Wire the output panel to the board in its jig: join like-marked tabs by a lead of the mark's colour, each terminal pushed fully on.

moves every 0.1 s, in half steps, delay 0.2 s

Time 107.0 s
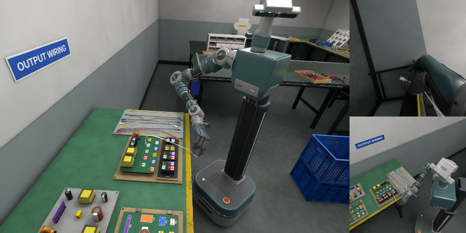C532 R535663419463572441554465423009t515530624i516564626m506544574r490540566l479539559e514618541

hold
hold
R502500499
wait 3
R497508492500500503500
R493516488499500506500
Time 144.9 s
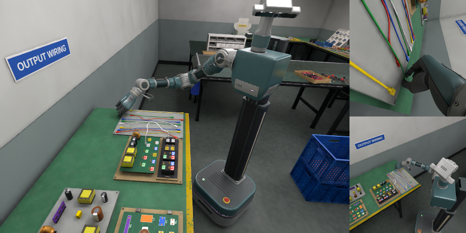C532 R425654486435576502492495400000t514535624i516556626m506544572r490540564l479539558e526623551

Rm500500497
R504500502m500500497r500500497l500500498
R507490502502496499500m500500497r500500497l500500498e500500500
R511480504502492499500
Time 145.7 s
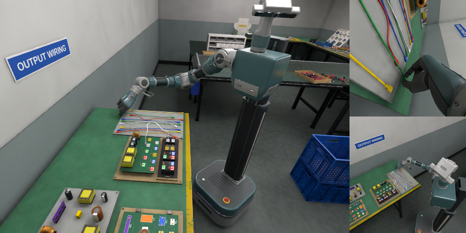C532 R427651488436577495502496400000t514535624i516556626m507544565r490540558l479540553e526621554

R506498501500494500500m500500502r500501502
R490502490500516500500i501494498l501499501
R483506485500528500500
R483508488500528500500
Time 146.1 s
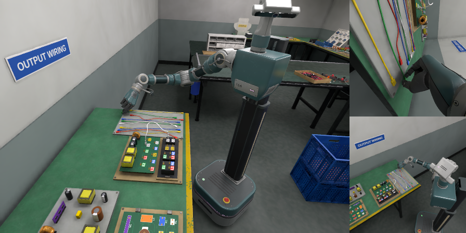C532 R430651489437577488514496401000t515535624i516557626m507544566r490542559l478541553e526620555

R491506492
hold
hold
R503496500500502500500
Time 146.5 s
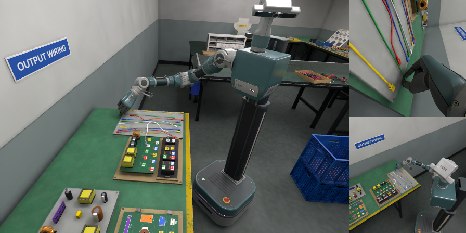C532 R426653487436577497499496400001t515534624i516556626m507544567r490542560l479540554e526621553

R504486499503504500500t501507498i501493497
R508470497507504499500t501508498r500500499
R521448494508504497500i501493498m500500499l500501499
R537430492504504492500
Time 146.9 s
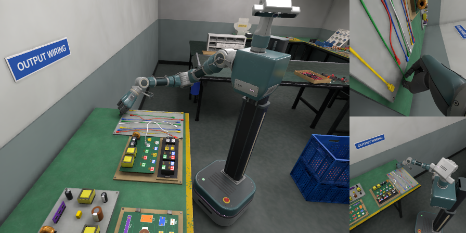C532 R427651487436577500497497400000t515534624i516556626m507544567r490542560l479540554e525620553

R553416490502502486500
R559406488501500484500
R560402486501500484500t501508498i502490497m500500499r500501499
R563402487499500483500t501510497i502489496m500501498r500501498l500500499
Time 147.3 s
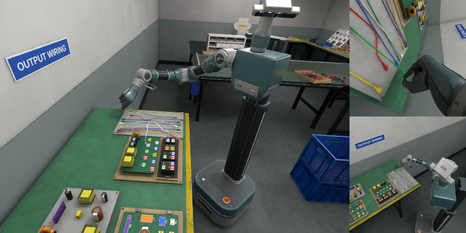C532 R435636485442581503495501400000t515535624i516556626m507544566r490542559l479541553e523612558

R563402487498500484500t501511497i502488496
R560402486498500484500t501513496i502487495m500501498r500501498l500501498
R560404486499500483500t501515495i502486494
R561402488501500484500t502515495i502485494
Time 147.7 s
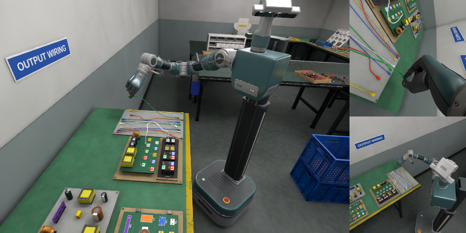C532 R448615483451587503495500400000t514535624i516555626m507545564r490543557l478541552e519603561

R563402487501500484500
R562404485499498483500
R562404482498498484500
R564408481498500484500e469456476
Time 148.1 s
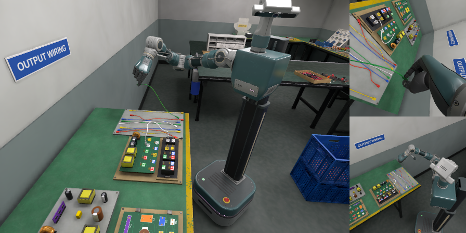C532 R463592479463593503495501400000t514535624i516555626m507545563r490543556l478542551e513589562

R570414473499500486500e460476455
R575420462499500486500
R580432450499500488500t503513496i502488495
R584444442500500490500t503511497i502490496m500500499e458472436
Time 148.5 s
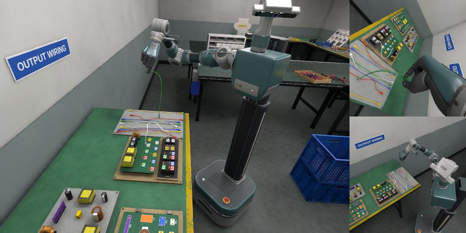C532 R476576475472596502495501400000t514535624i516555626m507545563r490543556l478542551e505583553

R585460434500500490500t503507498i501494498e466464446
R586470431498500491500t502508498i501493498m500499501l500499501e469466440
R586478425499500493500r500499501e470468435
R584482422499500493500e473464430
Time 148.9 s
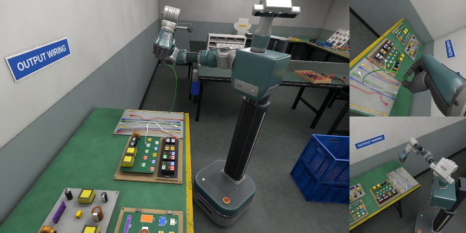C532 R493566462480598502495501400001t515535624i516556626m507545563r490543556l478542551e496576538

R580486418498500494500t500507498m500500501l501500501
R574490412498500494500
R565494407499498493500
R558496402498498494500
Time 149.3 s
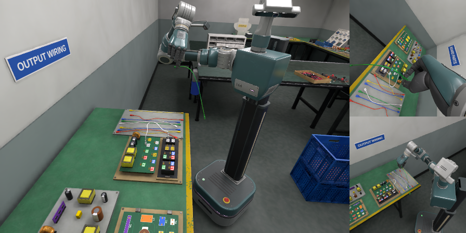C532 R510563446484599502495501400000t515535624i516556626m507544564r490542557l478541552e491569519

R550500398498500494500e500466424
R543506396t501508498
R534520400498502494500t502509497i502490496
R528540402497502492500t502511497i502489496m500500499l500500499
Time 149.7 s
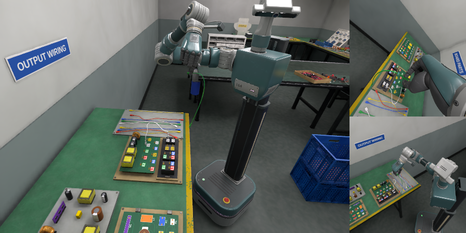C532 R521563424488599502495501400000t514535624i516556626m507545565r490542557l479541552e490563499

R520568421495504494500t502512496i502488495r499501499
R516588442494504492500t502514495i502487495
R511602469494504492500t502515495i502485495m500500499
R505608486494506492500r500500499e503588520
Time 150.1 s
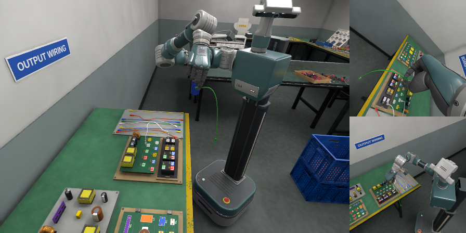C532 R527574405493600500493500400000t515535624i516555625m507545564r490543557l478541551e492570487

R498612497494506492500t501512496i502487495
R487610500493506491500t501508498i501491497
R465600497493506488500t501507498i501493497
R439586494495506484500i501493498m500500501r500500501l500500501
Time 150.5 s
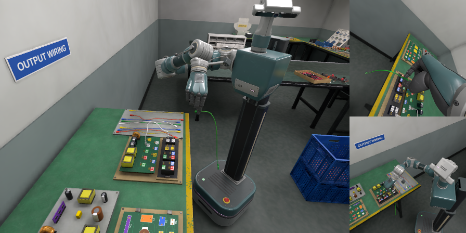C532 R527597402500600497489497401000t514535624i516555626m507545563r490543556l478541551e493588494

R414564493497504482500
R398546493497502480500m500500502
R392536495497502480500i501492497r500500501
R393538499498502481500t502509497i502490496m499500500l501500500
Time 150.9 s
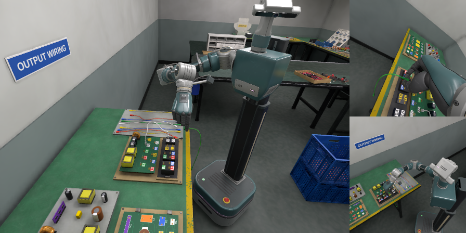C532 R512614401512599493485495401000t514535624i516556626m507545564r490543557l478541552e495597504

R404552506498500484500t502511497i502489496m500500499r500500499
R416564512497500487500t502513496i502488496m500500498l500500499
R428574515499502488500t502514495i502487495
R441570515500502490500t502515495i502485494
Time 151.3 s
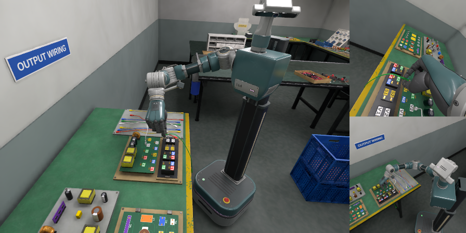C532 R491624401526596492485496401000t514535624i516555626m506545564r490543557l478541552e496601507

R467546510
R490516503l501501500
Rt502512496i502488495r500501499
R504496499500500500500t501508498i501492497
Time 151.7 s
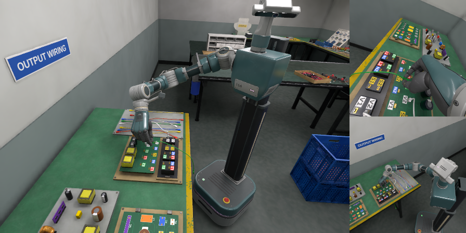C532 R480636404532594491483496401000t514535624i516555626m507545563r490543556l478541551e498604507

Rt501507498i501493498r499500500
Rm500500501r500499501l500499501
hold
R498504501m500500502r500500501
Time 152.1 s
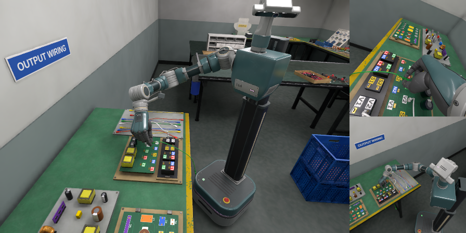C532 R480636404532594491484496401000t514535624i516556626m507545563r490543556l478542551e498604507

R488518504500500497500
R479528506499500496500
R488520504
R498506501
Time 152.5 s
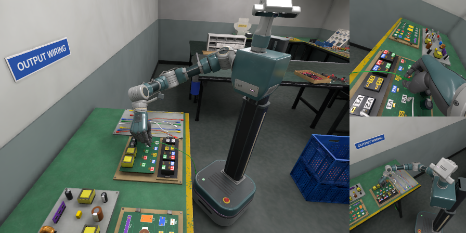C532 R478638404533594491484496401000t514535624i516556626m507545565r490543557l478541552e498605506

hold
hold
R503498500
hold
